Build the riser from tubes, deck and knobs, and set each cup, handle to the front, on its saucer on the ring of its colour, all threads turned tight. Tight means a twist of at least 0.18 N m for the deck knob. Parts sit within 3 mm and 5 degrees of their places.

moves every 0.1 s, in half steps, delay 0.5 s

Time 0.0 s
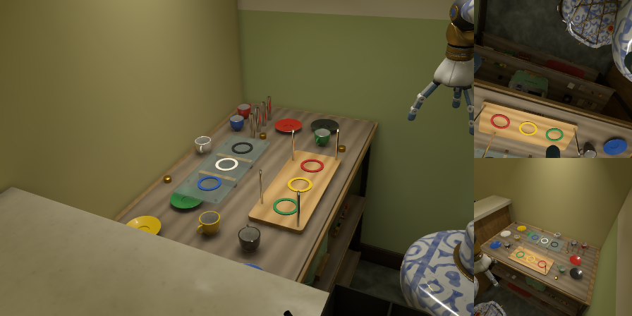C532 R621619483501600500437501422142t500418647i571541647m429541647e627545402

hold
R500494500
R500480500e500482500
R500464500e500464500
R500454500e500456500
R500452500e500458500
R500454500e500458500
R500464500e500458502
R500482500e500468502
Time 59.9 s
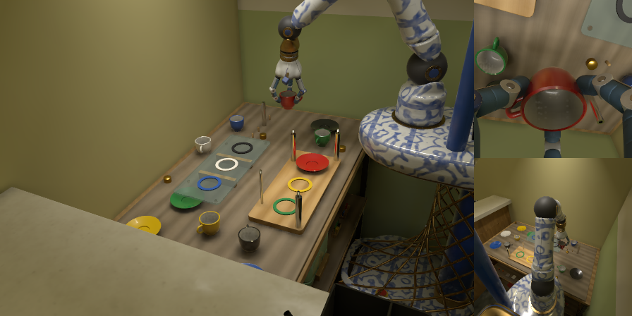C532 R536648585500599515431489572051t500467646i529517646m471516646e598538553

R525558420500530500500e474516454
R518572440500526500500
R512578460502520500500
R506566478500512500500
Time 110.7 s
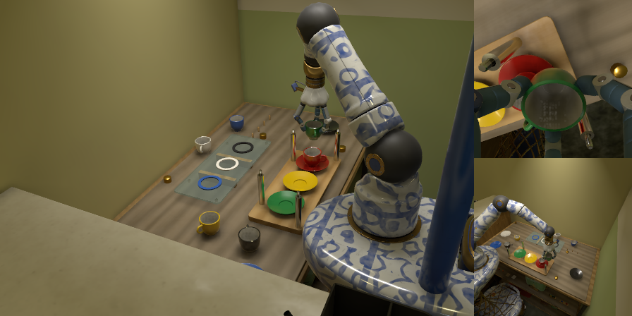C532 R551662557500600502597499523051t500467646i529517646m471517646e540555485

R455504406498452500500
R457508408498452500500
R457514408498452500500
R457520410498454500500
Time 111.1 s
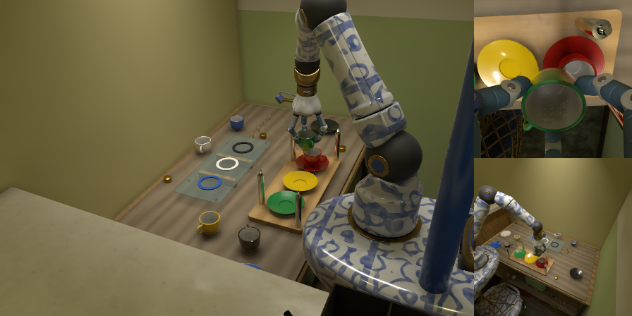C532 R541661537501600501582499557051t500467646i529517646m471517646e541545471

R461528416498458500500m515490494
R467534426498466500500
R476536450498480502500
R488534474498492502500
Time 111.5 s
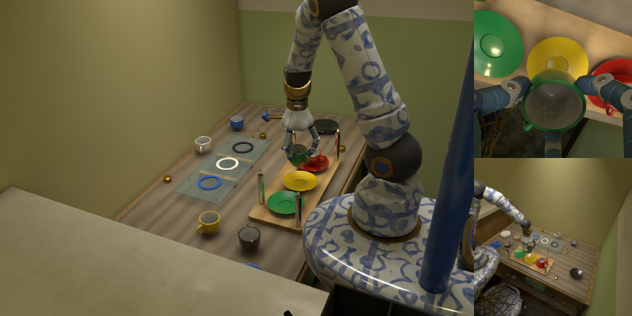C532 R531662516500600501556499583051t500467646i529517646m471517646e543539460

R496520490
R500506498500500500500
hold
R500498500
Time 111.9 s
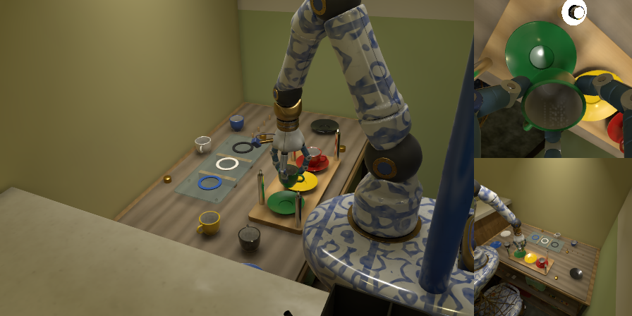C532 R523669499500600501530499595051t500467646i529517646m471517646e540539457

R500500500
R500512500
R500526500500498500500
R498532500
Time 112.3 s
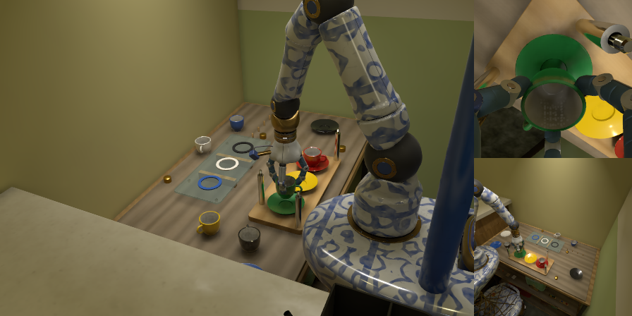C532 R522673497500600500529500596051t500467646i529517646m471517646e539540459

R500532500
R500526500
R500518500t500509497i489493496m512493496
Rt500503499i496498499m504498499
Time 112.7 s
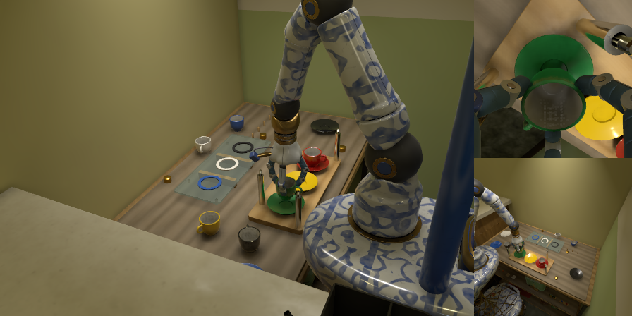C532 R522676497500600500528500596051t500467646i529517646m471517646e537542461

Rt500499500i501500500m499500500
Rt500499500i501501500m499501500
R500500500t500498500i501501500m499501500
Rt500498500i502501500m498501500
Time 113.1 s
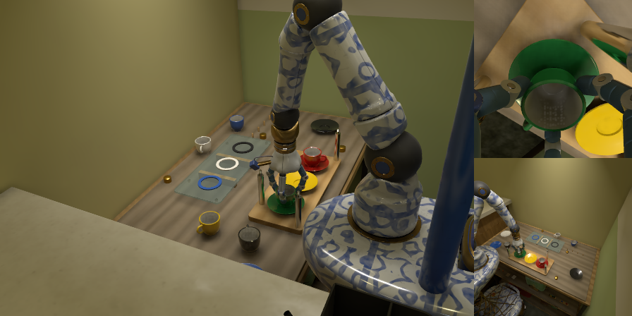C532 R521682497500600500528500596051t500467646i529517646m471517646e534545465

Rt500494500i505503500m495503500
Rt500491500i508504500m493504500
hold
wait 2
Rm499501500
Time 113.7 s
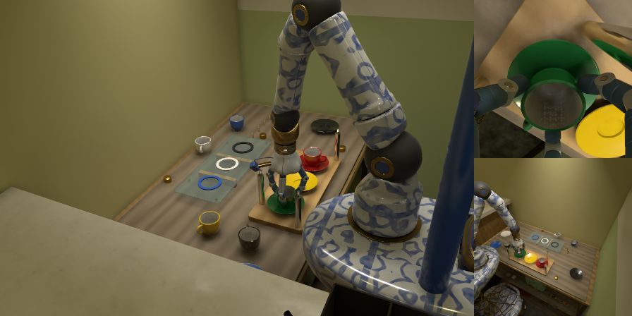C532 R521682497500600500528500596057t500464646i532518646m468518646e534545466

hold
hold
R500478500
R500452500t500497500i502502500m497502500
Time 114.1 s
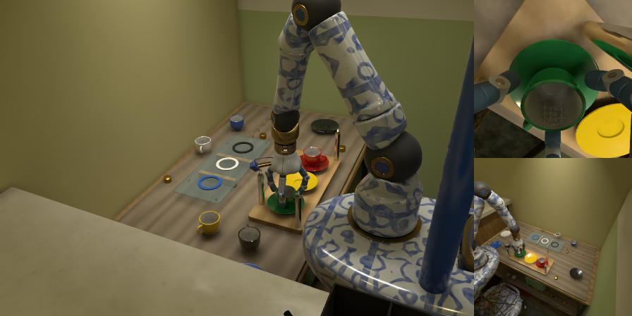C532 R521682497500600500528500596073t500456646i539522646m462522646e534545466

R502426500i503502500
R498410500500498500500t500497500
R488414496500496498500
R476430492498494498500
R446452486498490498500
R418470477500488500500
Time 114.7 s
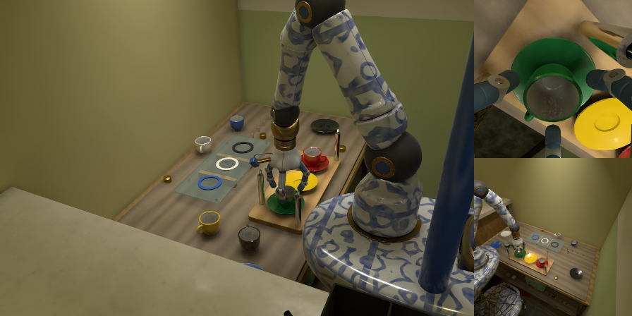C532 R521675497500600500528500596075t500454646i539523646m461523646e539540458

R400492471500488500500
R396508469500488500500
R394520469500486500500
R396528469500486502500
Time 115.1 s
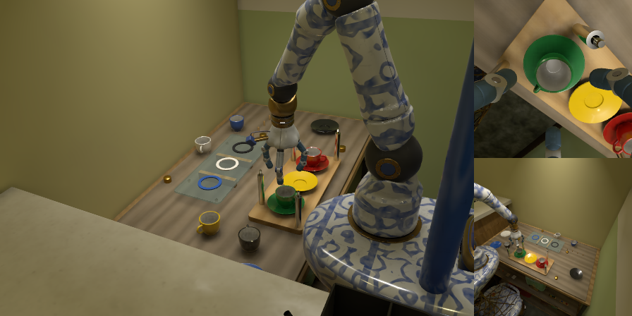C532 R518658496500600500524500597079t500452646i541524646m459524646e546535449

R400538471500488502500
R404546473500488502500
R412558475500486502500
R428564479500488502500
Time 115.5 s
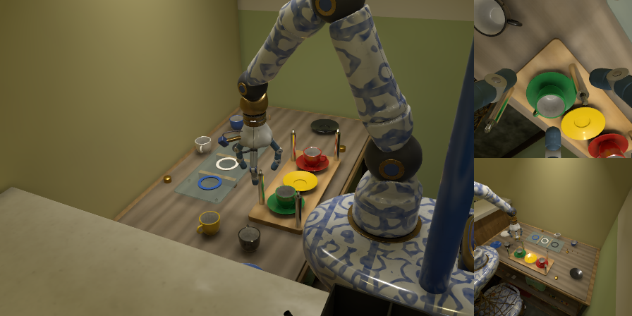C532 R496657490501600501515499599079t500452646i541524646m459524646e535539448

R452560486500492502500
R476548494
R492528498
hold
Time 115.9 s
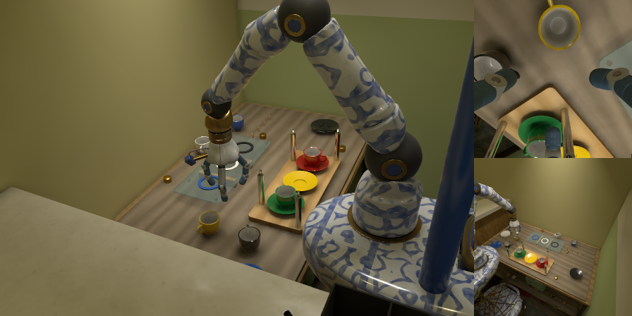C532 R475666483501600501505499600079t500452646i541524646m459524646e520548448

hold
hold
R500512502
R500526502
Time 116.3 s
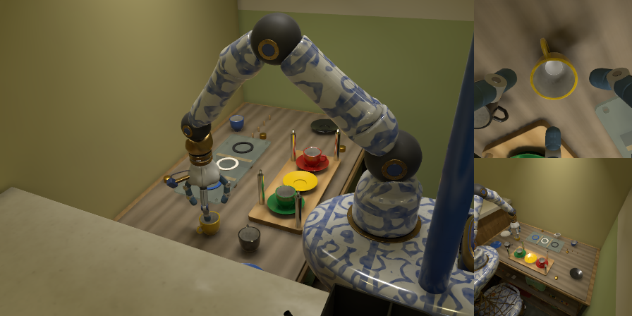C532 R466677481501600501500499600079t500452646i541524646m459524646e512556450

R500536500
R502540500t500503500i498499500m502498500
R502534500500500502500t500508500i493496500m507496500
R500522500t500512500i490494500m510494500
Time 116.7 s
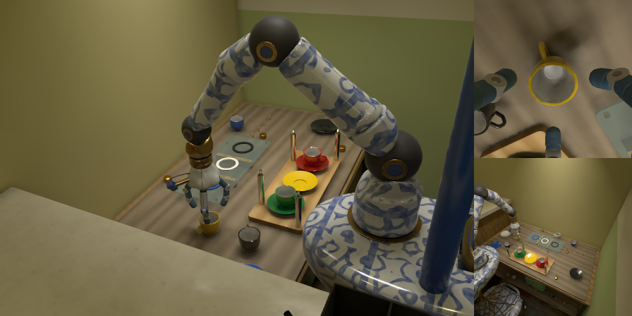C532 R465678481500600501500499600079t500452646i542524646m459524646e511556450

R500512500t500512500i490494500m510494500
R500504500t500511500i490494500m510494500
Rt500502500i497499500m503498500
Rt500505498i493496498m507496498
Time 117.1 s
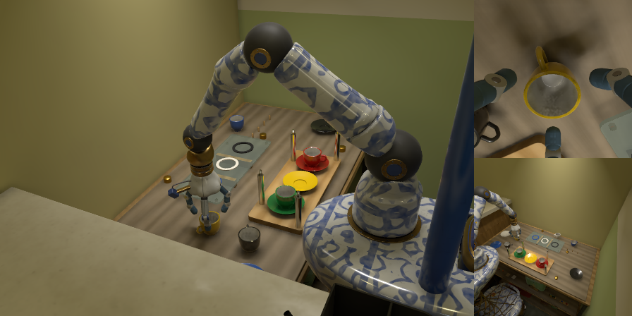C532 R466686481500600501500499600078t500453646i541524646m459523646e508560452

Rt500510497i488493496m513492495
Rt500512496i485491495m516491494
R500494500i486492495
R500476500
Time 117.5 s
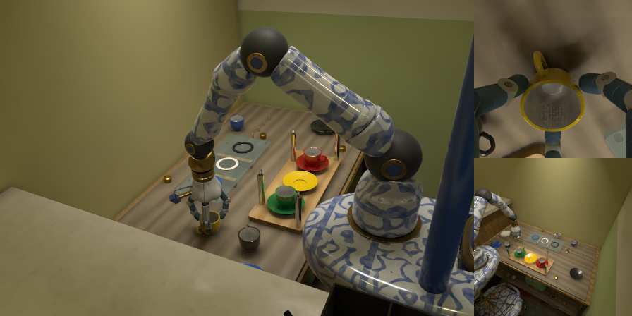C532 R466688481500600501500499600053t500466647i530517646m470518647e507561452

R502454500500498500500m514491495
R504424502500488500500
R508404506500478500500
R524398514500462498500
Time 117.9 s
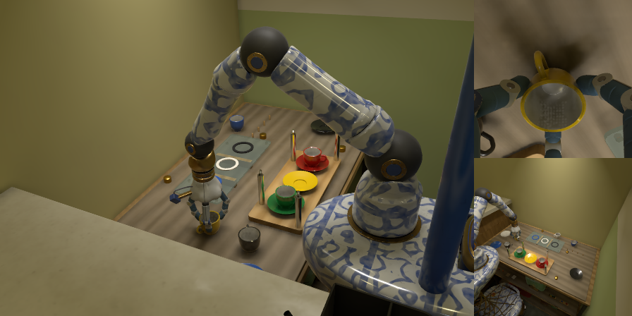C532 R465688481500600501500499600051t500467646i529517646m471517646e507561452

R540402524500448498500
R558414534500442498500
R572428545500440498500
R582444551498440498500
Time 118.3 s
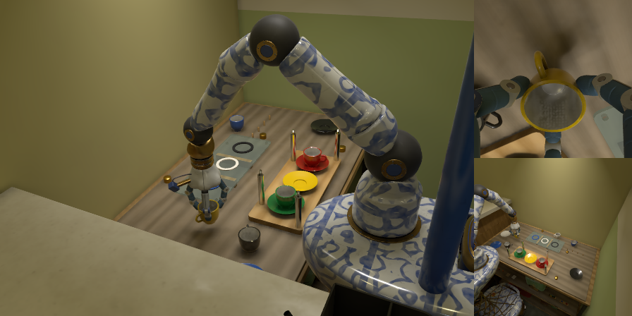C532 R466673481499600501491499600051t500467646i529517646m471517646e515552450

R590460555498442498500
R594476557500442498500
R596488559500440498500
R596498559500440498500
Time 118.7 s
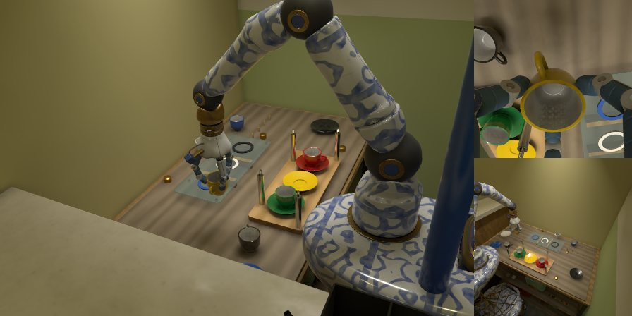C532 R478654488499600501452499588051t500467646i529517646m471517646e532541451

R596508559500442498500
R596520557500442500500
R594530557500440500500
R588542555500440498500
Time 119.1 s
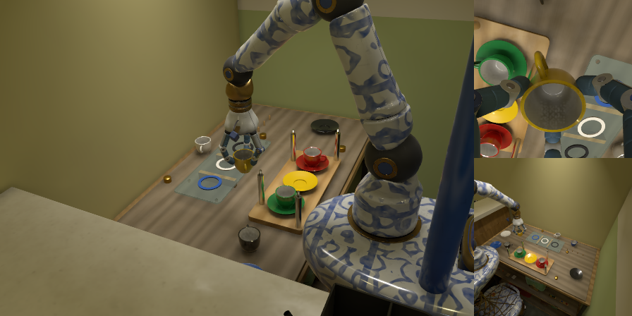C532 R498648500500600500419500558051t500467646i529517646m471517646e544537454

R580554549502442498500
R568566540502448498500
R552572530500456498500
R532566518500470500500
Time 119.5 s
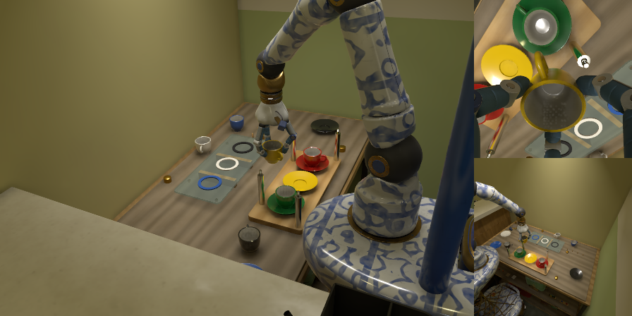C532 R519652513500600500402500518051t500467646i529517646m471517646e551537460

R512550508502486500500
R504526502
hold
R500500500500500500500
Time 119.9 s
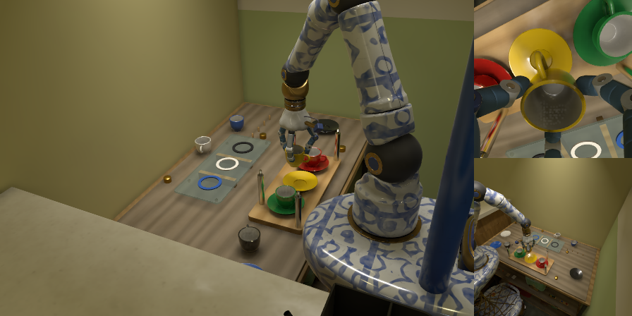C532 R534666522501600499402501479051t500467646i529517646m471517646e552542472

hold
R500502500
R500512500
R500524500
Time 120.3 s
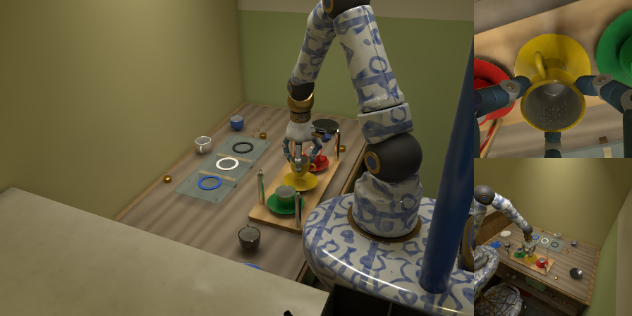C532 R536673523501600500404501473051t500467646i529517646m471517646e552545477

R500532500
R502534500
R500526500
R500518500t500508498i490493497m511493497
Rt500503499i497498499m504497499
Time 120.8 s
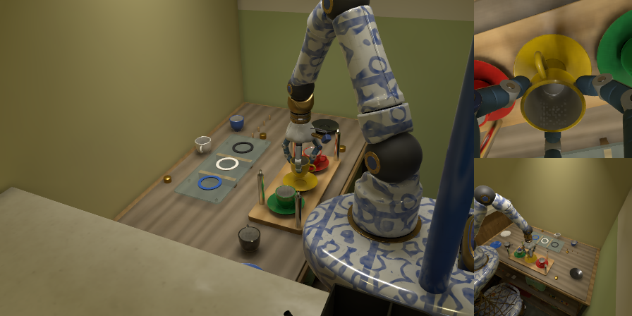C532 R536675523501600500404501472051t500467646i529517646m471517646e551546479

Rt500499500i501500500m499500500
Rt500499500i501501500m499501500
Rt500498500i501501500m498501500
Rt500498500i502501500m498501500
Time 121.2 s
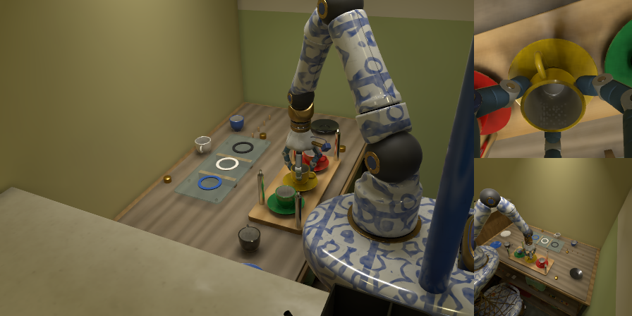C532 R536681523501600500404501472051t500467646i529517646m471517646e550550483

Rt500494500i505503500m495503500
Rt500492500i507504500m493504500
Rt500493500i507504500
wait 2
Rt500499500
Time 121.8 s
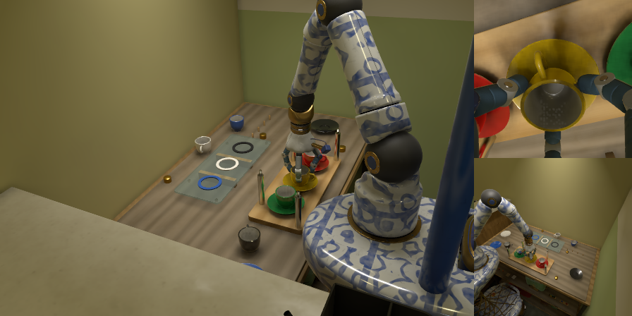C532 R536682523501600500404501472057t500464646i531518646m468518646e550550483

hold
Ri500500501
hold
hold
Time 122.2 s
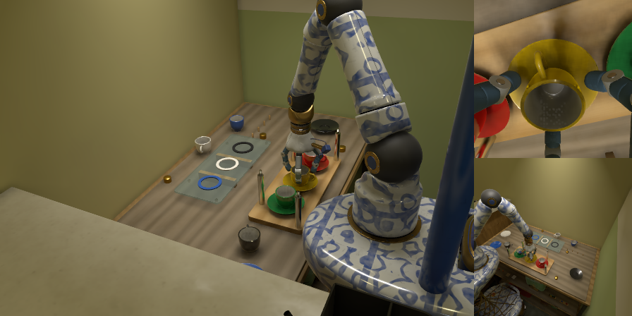C532 R536682523501600500404501472072t500456646i539522646m462522646e550550483

R500478500
R496456496
R484440484
R468434472502500504500
R448440456504498506500
R432448442504500508500
R422456435504500510500
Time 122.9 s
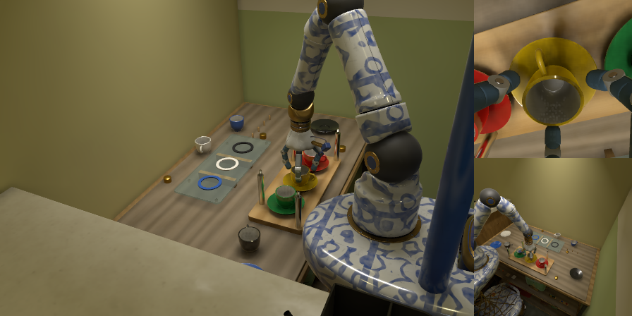C532 R536677523501600500404501472073t500456646i539522647m462522646e551547480

R420462433504500510500
R420468431502500508500
R418474431502500510500
R418478429504500510500
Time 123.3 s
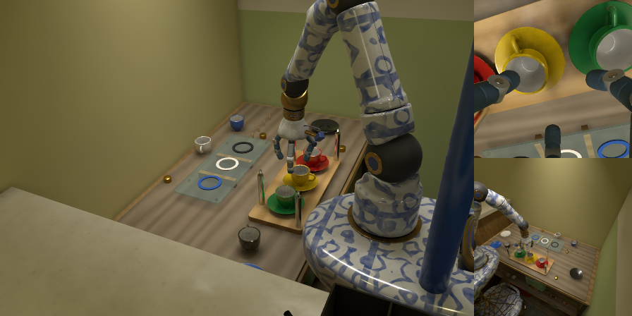C532 R525664514497600503404498472073t500456646i539522647m462522646e552539466

R418478429504500510500
R418480431504498510500
R424486437504498508500
R440490452502500506500
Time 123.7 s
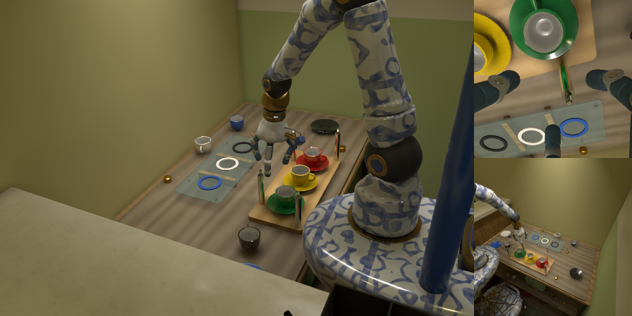C532 R507657499490599506404492472073t500456646i539522647m462522646e551535455

R458494466
R480498482
R494500494
hold
